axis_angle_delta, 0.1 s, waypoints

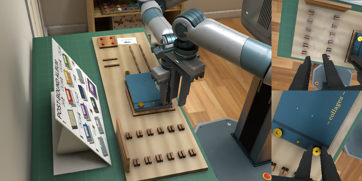R 533 93 64, 0 0 -100, -98 -22 0, 19. L 584 273 245, 0 0 -100, 25 -97 0, 29. Base. Camera 959 926 924, -25 -71 -66, -95 31 3

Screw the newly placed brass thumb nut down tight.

right position: 0.0 0.1 0.1; rotation: 0.32 0.44 0.84 0.2; gripper: 2.4
left position: 0.0 0.1 0.0
base: 0.0 0.0 0.0
